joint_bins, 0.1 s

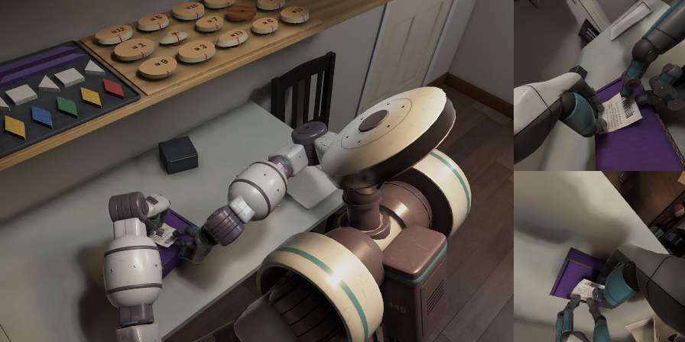R joints 85 24 -93 123 28 -86 -79, 579 94 907, 94 11 -33, -35 18 -92, 1, tips 22 44 151, 24 78 153, 9 54 87. L joints 48 30 -27 108 57 -79 -36, 677 106 889, 17 2 -98, -33 94 -4, 18, tips 21 -39 153, 30 -78 155, 6 -77 155. Torso joints 492. Base. Camera -151 662 2087, 45 -56 -69, -74 -67 7

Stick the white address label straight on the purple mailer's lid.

127 128 128 130 127 126 129 28 128 128 128 128 128 128 128 129 128 128 128 128 128 128 128 128 40 128 128 128 128 128 128 128 128 128 128 128 128 128
